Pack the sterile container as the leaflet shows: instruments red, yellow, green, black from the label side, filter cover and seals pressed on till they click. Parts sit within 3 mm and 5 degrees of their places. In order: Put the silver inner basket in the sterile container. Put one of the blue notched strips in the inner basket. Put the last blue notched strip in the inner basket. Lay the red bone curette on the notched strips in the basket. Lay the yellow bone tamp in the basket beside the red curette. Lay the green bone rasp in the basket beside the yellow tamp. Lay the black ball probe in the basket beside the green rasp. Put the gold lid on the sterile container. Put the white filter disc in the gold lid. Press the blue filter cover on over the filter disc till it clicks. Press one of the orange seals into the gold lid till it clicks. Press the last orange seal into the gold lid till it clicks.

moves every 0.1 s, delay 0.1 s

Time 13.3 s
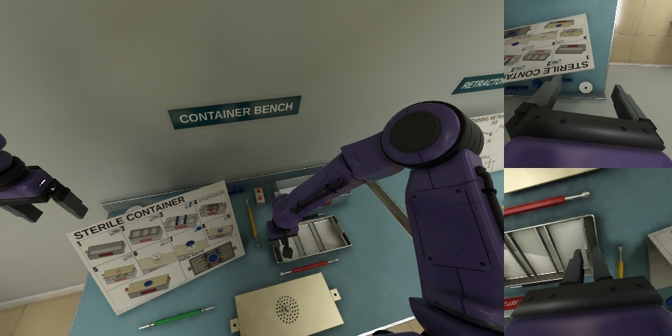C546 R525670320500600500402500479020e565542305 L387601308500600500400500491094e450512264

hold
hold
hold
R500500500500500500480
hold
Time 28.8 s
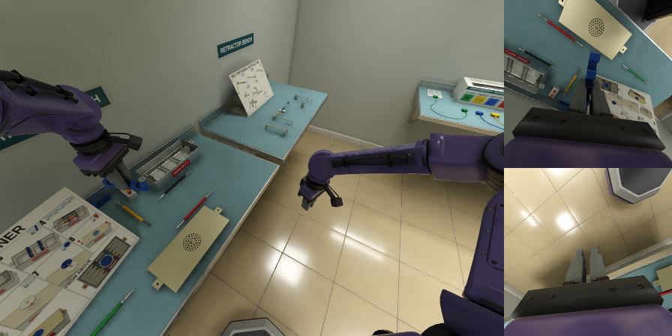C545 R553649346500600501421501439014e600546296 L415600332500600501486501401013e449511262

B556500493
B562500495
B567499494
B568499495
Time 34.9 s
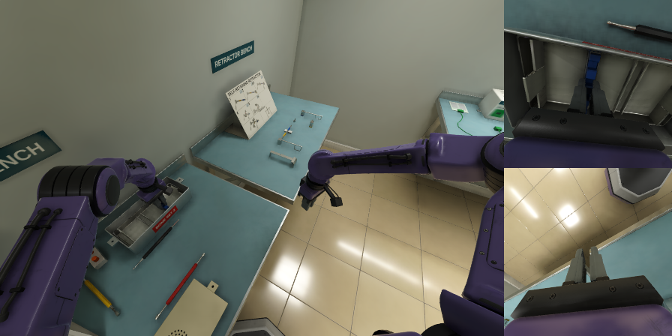C546 R552649346500600500421500439014e599546296 L404675362501600500451500413013e427567301

R538500474500491500500 L500486500
R547500467500489500500e545505461 L500469500
R552500462500487500500e550511453 L501451499
R552500461500487500500e550517448 L502439497
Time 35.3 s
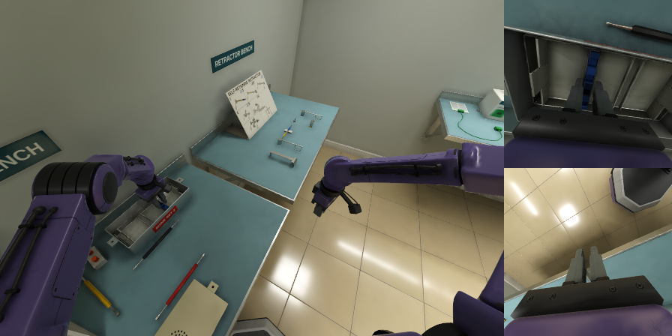C546 R564649338500600501427500431014e608546288 L404670362501600499451500413022e427564300

R545500466499488500500 L505434492
R535501473499490500500 L509436484
R522501483 L516443471e520440475
L523451460
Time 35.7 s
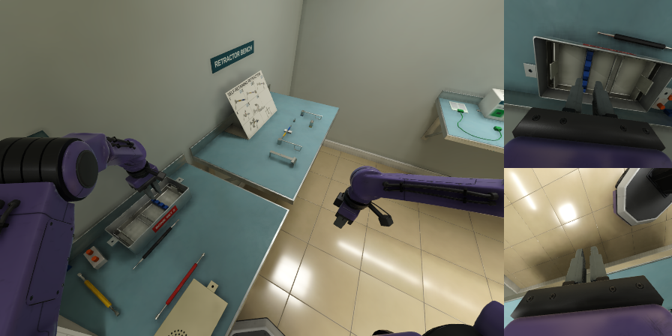C546 R578649328499600500436500423014e622551273 L406650360500600500451500413022e429549297

R504500496 L529459450500500500500
L533466444
L535472440
L536476438
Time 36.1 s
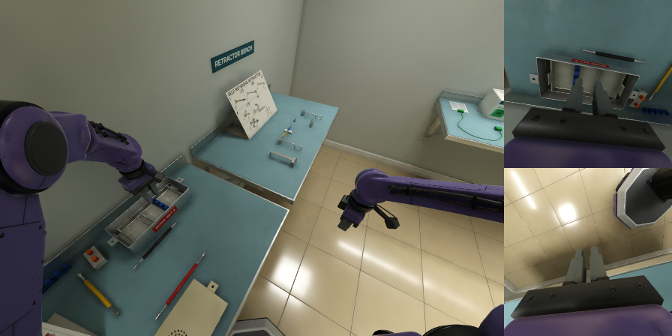C546 R579649326500600500438500422014e625553269 L415637345500600501451501413022e437530286

L536478439
L535480441
L531483448499500500500
L524487458
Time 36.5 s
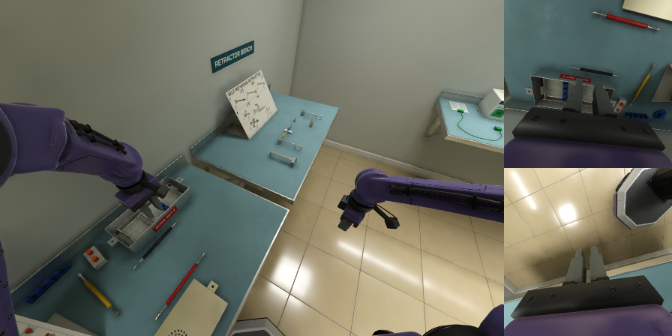C546 R580649326500600500438500422014e625552269 L426629326500600501451501413022e446516272

L516492472
hold
hold
hold
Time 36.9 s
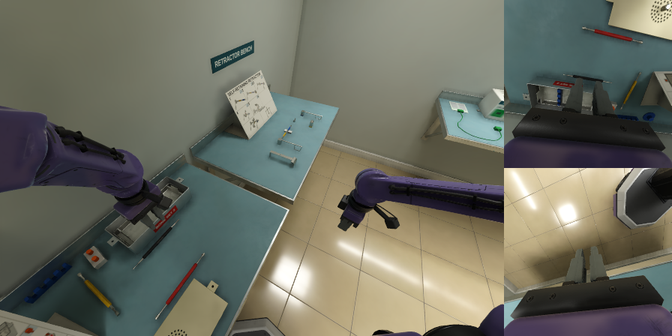C546 R580649326500600500438500422014e625552269 L431627317500600501451500413022e450511262

hold
hold
hold
B500500504
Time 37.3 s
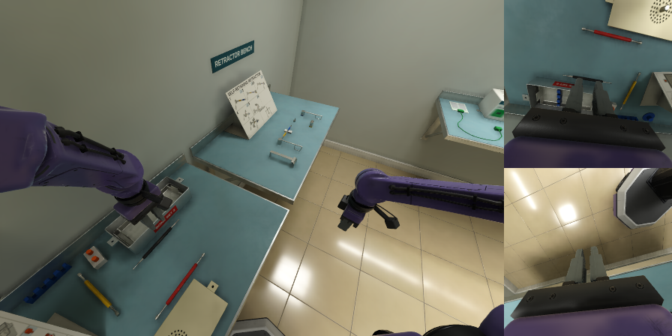C546 R580649326500600500438500422014e625552269 L431627317500600500451500413022e450511262

B500500511
B500500521
B500500530
L498500499 B500500538
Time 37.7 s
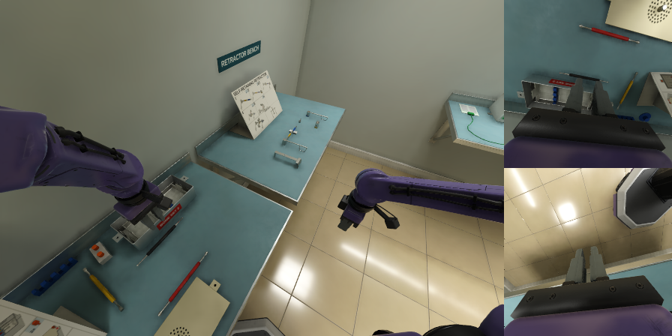C546 R579649326500600500438500422014e625553268 L431627317500600500451500413022e450511262

B500500545
R499500501 B500500552
B500500559
B500500565
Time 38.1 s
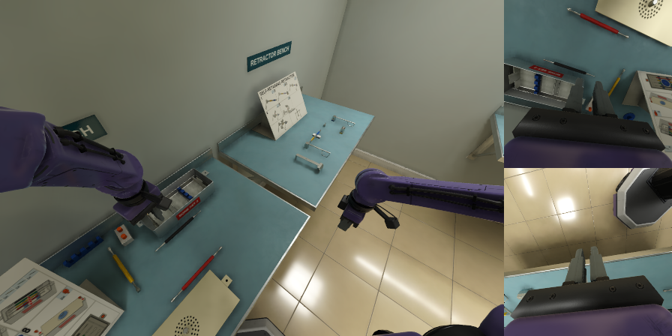C546 R579649326500600500438500422014e626553267 L431627317500600500451500413022e451511263

B500500571
R499499500 B500500575
R499499500500499500500 L499500499 B500500579
B500500582
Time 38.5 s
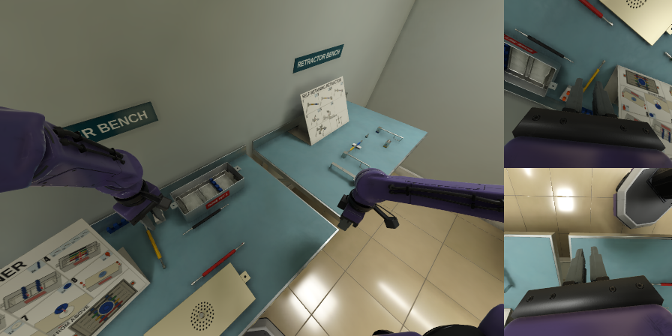C546 R579649326500600500438500422014e626552266 L431627317500600500451500413022e451511263

B500500585
B500500586
B500500586
B500500586
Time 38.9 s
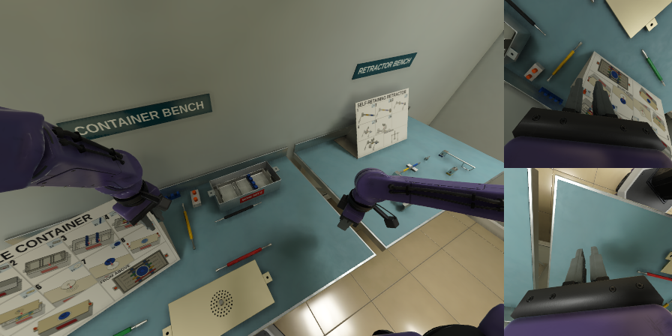C546 R579649326500600500438500421014e626552266 L431627317500600500451500413022e451511263

B500500585
B500500583
B500500579
B500500575
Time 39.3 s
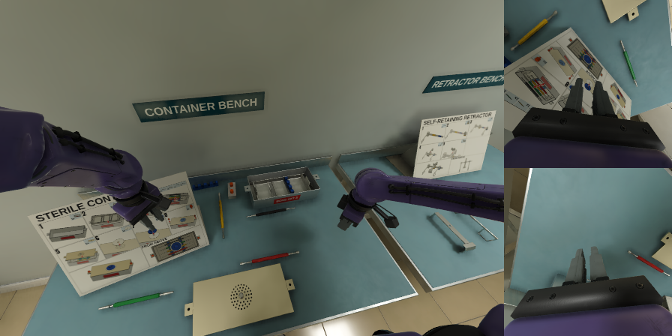C546 R579649326500600500438500421014e626552266 L431627317500600500451500413022e451511263

L500500500 B500500571
R500500499 B500500566
B500500560
B501500552
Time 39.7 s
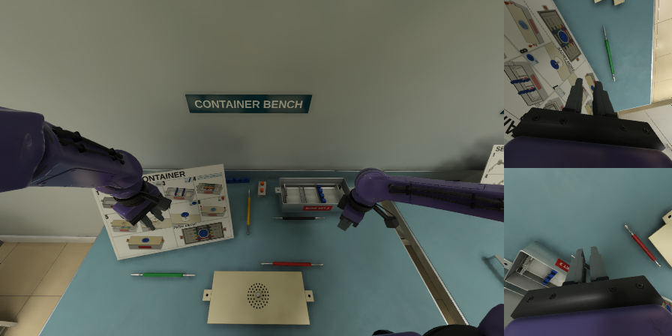C546 R579649326500600500438500421014e626552267 L431627317500600500451500413022e451511263

B501500545
R501500500 L501500500 B500500538
B499500530
R501500499 B500500521
